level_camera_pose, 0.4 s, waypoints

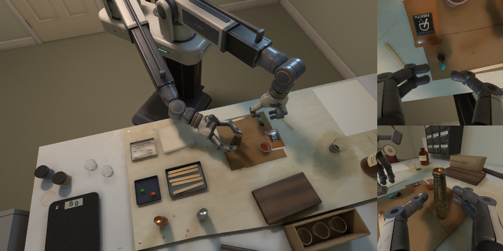R 156 671 317, 88 22 -42, -43 -1 -90, 47, tips 0 -32 146, 12 32 146, -12 32 146. L 286 687 429, -1 100 0, -100 -1 0, 35, tips 0 27 130, 12 -26 130, -12 -25 130. Camera 728, -2 87 50, 100 3 0
R539668329588522458457499410047t500500500i500500500m500500500 L572672357499600500400499500035t500500500i500500500m500500500

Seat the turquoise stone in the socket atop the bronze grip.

Rt500499500i500499500 L572679357500600500400500501036
